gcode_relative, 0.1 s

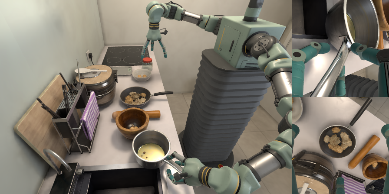R 514 -90 328, 0 0 -100, 0 100 0, 142, tips 0 -82 147, 71 41 147, -71 41 147. L 493 516 91, 51 -61 -60, 36 -48 80, 42, tips 0 29 147, 25 -15 147, -25 -15 147. Camera 622 831 689, -5 -79 -61, -100 7 0

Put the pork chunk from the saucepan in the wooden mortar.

T2 G91 G1 X0.0 Y0.0 Z0.0 A0.0 B0.0 C0.0 S38.1
T2 M100 (thumb) 0.0 -3.0 0.0
T2 M100 (index) -2.2 2.1 0.0
T2 M100 (middle) 2.1 1.0 0.0
